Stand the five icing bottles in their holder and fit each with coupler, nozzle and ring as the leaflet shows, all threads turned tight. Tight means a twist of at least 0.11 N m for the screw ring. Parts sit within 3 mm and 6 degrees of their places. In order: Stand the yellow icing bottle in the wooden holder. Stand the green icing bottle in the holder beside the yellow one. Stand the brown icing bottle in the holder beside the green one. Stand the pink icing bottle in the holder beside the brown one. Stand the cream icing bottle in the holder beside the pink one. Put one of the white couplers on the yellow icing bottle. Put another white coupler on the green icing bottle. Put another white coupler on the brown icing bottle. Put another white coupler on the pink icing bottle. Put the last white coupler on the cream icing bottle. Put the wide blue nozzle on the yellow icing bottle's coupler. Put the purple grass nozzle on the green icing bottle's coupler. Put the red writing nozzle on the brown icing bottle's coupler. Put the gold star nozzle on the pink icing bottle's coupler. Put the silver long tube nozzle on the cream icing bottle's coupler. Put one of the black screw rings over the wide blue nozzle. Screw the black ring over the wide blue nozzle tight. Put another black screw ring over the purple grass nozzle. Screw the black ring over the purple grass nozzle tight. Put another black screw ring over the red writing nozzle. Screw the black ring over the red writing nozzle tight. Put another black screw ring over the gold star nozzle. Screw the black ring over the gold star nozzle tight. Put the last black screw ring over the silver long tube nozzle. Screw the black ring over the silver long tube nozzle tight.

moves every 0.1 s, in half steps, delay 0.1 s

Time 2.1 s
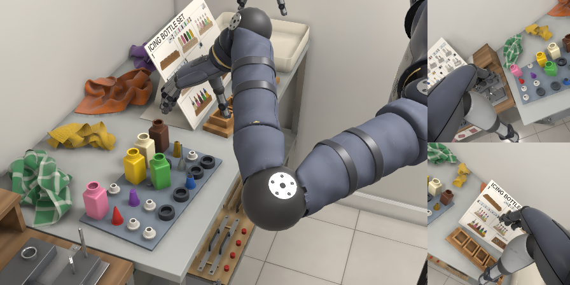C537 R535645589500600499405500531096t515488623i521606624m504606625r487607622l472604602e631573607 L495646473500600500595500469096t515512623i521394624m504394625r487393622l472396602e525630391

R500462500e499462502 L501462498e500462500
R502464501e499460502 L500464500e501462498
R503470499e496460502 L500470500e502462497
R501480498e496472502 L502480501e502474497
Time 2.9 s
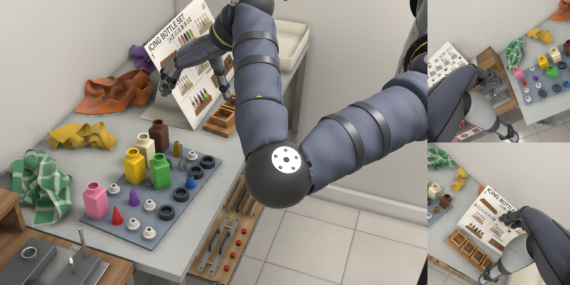C537 R535637589500600499405500531096t515488623i521606624m504606625r487607622l472604602e631563608 L495638473500600500595500469096t515512623i521394624m504394625r487393622l472396602e525620391

hold
hold
B500500505
B500500515
B500500528
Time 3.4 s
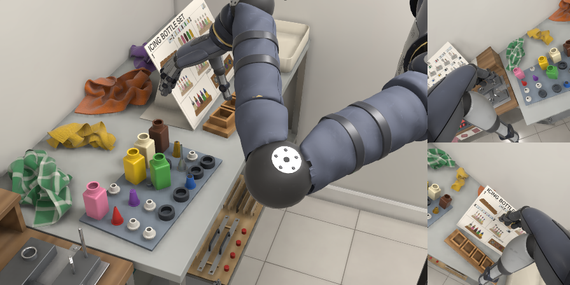C537 R534636588500600499405500530096t515488623i521606624m504606625r487607622l472604602e629563608 L495638472500600500595500470096t515512623i521394624m504394625r487393622l472396602e527620389

R498500496 L499500494 B500500539
R497498493 B500500549
B500500557
B500500565
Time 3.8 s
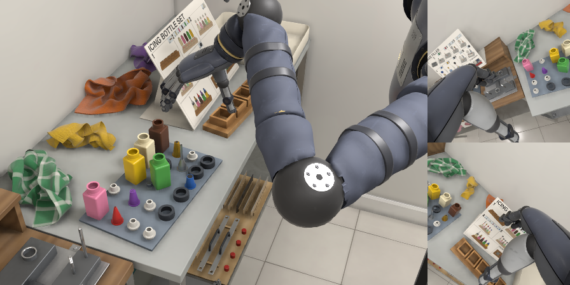C537 R521636575500600499402500518096t515488623i521606624m504606625r487607622l472604602e611563606 L497638455500600500598500482096t515512623i521394624m504394625r487393622l472396602e541620375

L501498498 B500500571
R500500500 B500500575
L501500498 B500500577
L501500498 B500500578
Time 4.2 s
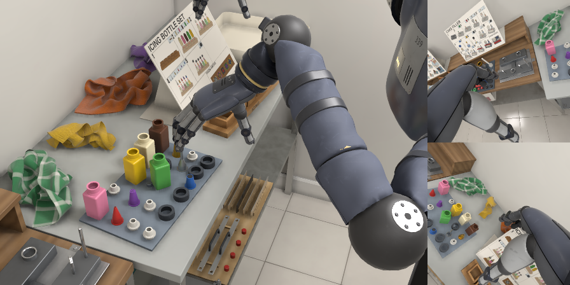C537 R503636550500600499400500496096t515488623i521606624m504606625r487607622l472604602e583563599 L506638427500600500600500504096t515512623i521394624m504394625r487393622l472396602e567620358

B500500577
B500500573
B500500568
B500500562
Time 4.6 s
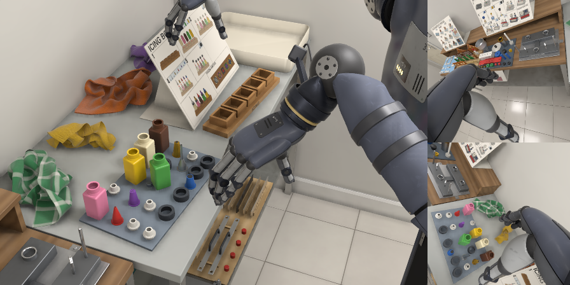C537 R491636519500600500403500474096t515488623i521606624m504606625r487607622l472604602e559563586 L522638401500600500596500526096t515512623i521394624m504394625r487393622l472396602e597620348

B500500555
B500500545
R501500503 L499500502 B500500535
B500500523
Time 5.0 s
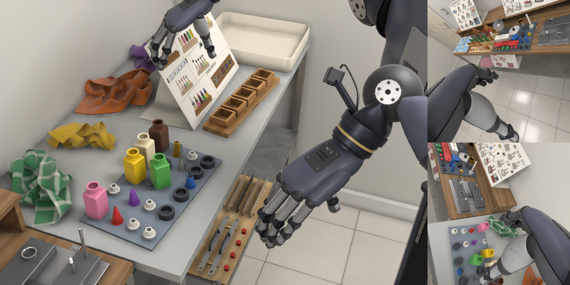C537 R487636497500600500409500459096t515488623i521606624m504606625r487607622l472604602e545563575 L536638385500600500591500541096t515512623i521394624m504394625r487393622l472396602e616620345

B500500512
R500500504 L497498505
hold
hold
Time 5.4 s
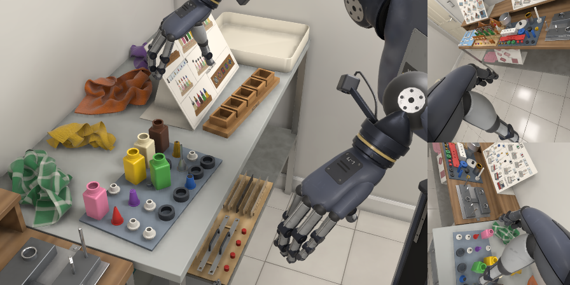C537 R487636493500600500410500456096t515488623i521606624m504606625r487607622l472604602e543563573 L539638382500600500590500544096t515512623i521394624m504394625r487393622l472396602e619620344

hold
hold
hold
Rr500498500
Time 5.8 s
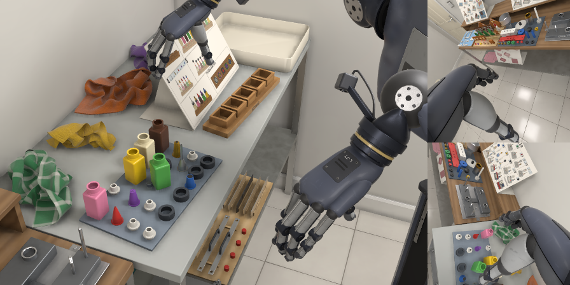C537 R487636493500600500410500456096t515488623i521606624m504606625r487607622l472604602e543563574 L539638383500600500590500544096t515512623i521394624m504394625r487393622l472396602e618620344

Ri501500500m501500500r500475500l501490505
Ri502500500m502500500r501445484l504460505
Rr502440459l507438484
Ri502500500r503460446l506447457
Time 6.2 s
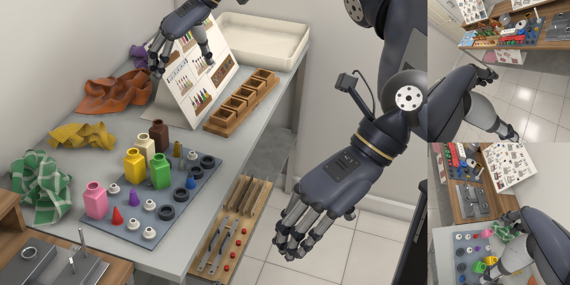C537 R487636494500600500410500456096t515488623i522605624m505606625r488566616l474579610e543563574 L539638383500600500590500544096t515512623i521394624m504394625r487393622l472396602e618620344

Rr501486460l503474455
Rr501498482l500496471
Rr500500495l500500493
Rl501500498
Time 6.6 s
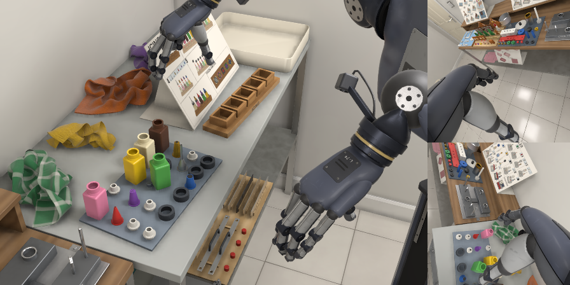C537 R487636493500600500410500456096t515488623i524605624m506606625r490540567l478539562e543563574 L539638383500600500590500544096t515512623i521394624m504394625r487393622l472396602e618620344

R498498503l501500498
R491496506499502502500l501500498
R484492514499502506500e502514515
R476486520497502508500l500501499e503524525
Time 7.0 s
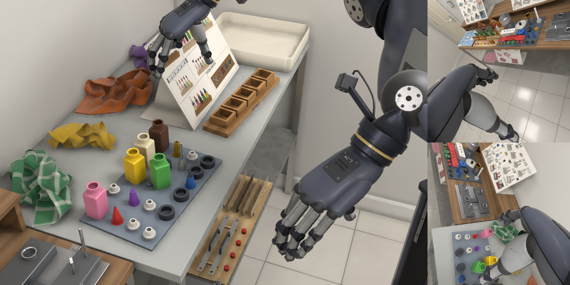C537 R486636494499600499410499457096t515488623i524605624m506606625r490540566l479538560e543564575 L539638383500600500590500544096t515512623i521394624m504394625r487393622l472396602e618620344

R468482529496504510500e503532533
R461480537494508513500e506538536
R455480545495508516500e508546540
R452480555495510516500e509556543
